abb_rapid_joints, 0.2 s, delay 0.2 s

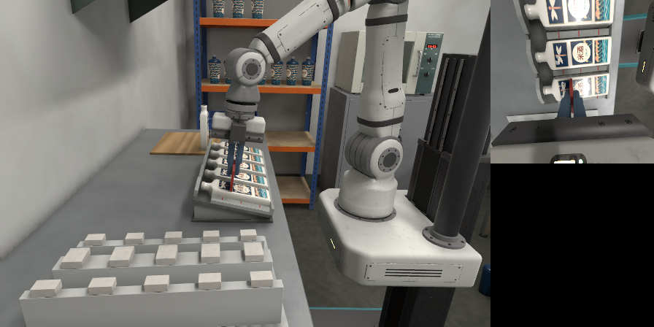R joints -20 0 125 -2 50 110, 424 122 113, 9 0 -100, -100 -1 -9, 4. Torso joints 398. Base. Camera 405 809 383, -1 -94 -35, -100 0 2
MoveAbsJ [-19.6,0.2,125.0,-2.1,49.6,110.1], vmax, fine, tool0;
g_MoveTo 4.3;
Set_torso [397.6];
Set_base [0.0,0.0,0.0];

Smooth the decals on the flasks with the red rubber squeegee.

MoveAbsJ [-21.0,-2.1,129.5,-1.9,49.1,111.4], vmax, fine, tool0;
g_MoveTo 0.2;
